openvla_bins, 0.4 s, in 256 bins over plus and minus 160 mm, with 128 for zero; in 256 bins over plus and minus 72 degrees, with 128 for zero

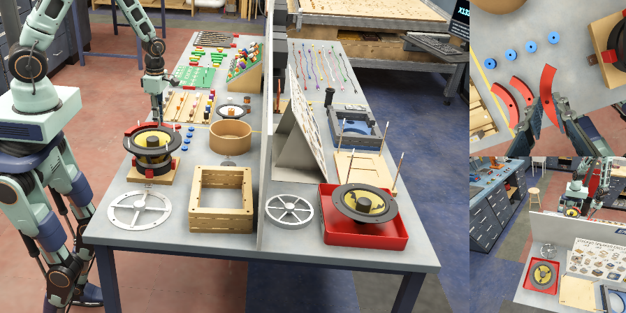R -284 -137 1607, -3 85 53, -18 52 -84, 21. Base. Camera 831, 4 -85 -53

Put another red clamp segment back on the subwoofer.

141 79 71 127 151 143 23 128 128 128
